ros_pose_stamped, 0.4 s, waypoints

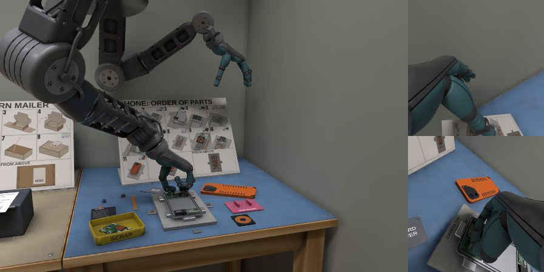R 168 44 24, -1 0 -100, 100 0 -1, 1, tips 18 35 107, 19 59 108, 6 43 75, -10 40 66. L 402 220 328, 0 0 -100, -100 0 0, 96, tips 15 12 123, 21 -106 124, 4 -106 125, -13 -107 122. Base. Camera -23 -805 368, 30 93 -20, 95 -30 1
right_pose: {position: {x: 0.1678, y: 0.0438, z: 0.0240}, orientation: {x: -0.707, y: -0.707, z: 0.004, w: 0.002}}
right_gripper: {position: 0.0014}
right_thumb: {thumb_x: 0.0176, thumb_y: 0.0346, thumb_z: 0.1067}
right_index: {index_x: 0.0187, index_y: 0.0588, index_z: 0.1080}
right_middle: {middle_x: 0.0063, middle_y: 0.0432, middle_z: 0.0746}
right_ring: {ring_x: -0.0099, ring_y: 0.0405, ring_z: 0.0664}
left_pose: {position: {x: 0.4019, y: 0.2203, z: 0.3282}, orientation: {x: 0.707, y: -0.707, z: 0.000, w: 0.000}}
left_gripper: {position: 0.0960}
left_thumb: {thumb_x: 0.0150, thumb_y: 0.0120, thumb_z: 0.1231}
left_index: {index_x: 0.0211, index_y: -0.1057, index_z: 0.1242}
left_middle: {middle_x: 0.0040, middle_y: -0.1062, middle_z: 0.1253}
left_ring: {ring_x: -0.0126, ring_y: -0.1069, ring_z: 0.1215}
base: {forward: 0.0000, left: 0.0000, turn_left: 0.000}

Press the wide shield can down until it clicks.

right_pose: {position: {x: 0.1684, y: 0.0442, z: 0.0126}, orientation: {x: -0.718, y: -0.696, z: 0.003, w: 0.003}}
right_thumb: {thumb_x: 0.0175, thumb_y: 0.0347, thumb_z: 0.1068}
right_index: {index_x: 0.0187, index_y: 0.0591, index_z: 0.1081}
right_middle: {middle_x: 0.0064, middle_y: 0.0435, middle_z: 0.0746}
right_ring: {ring_x: -0.0099, ring_y: 0.0406, ring_z: 0.0656}
left_pose: {position: {x: 0.4019, y: 0.2200, z: 0.3282}, orientation: {x: 0.707, y: -0.707, z: 0.000, w: 0.000}}
base: {forward: -0.0003, left: -0.0002, turn_left: 0.000}
